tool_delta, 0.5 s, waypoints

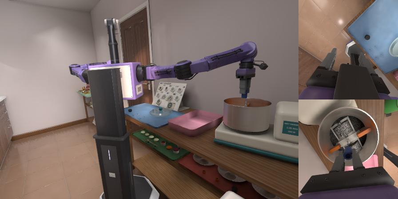R 511 170 811, 0 100 1, -86 0 -51, 25. L -383 169 1559, 0 100 0, 96 0 -29, 72. Base. Camera 463, -2 22 98, 100 7 0

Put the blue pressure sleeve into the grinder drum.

R513503512500501500475 L500500500 B500500500
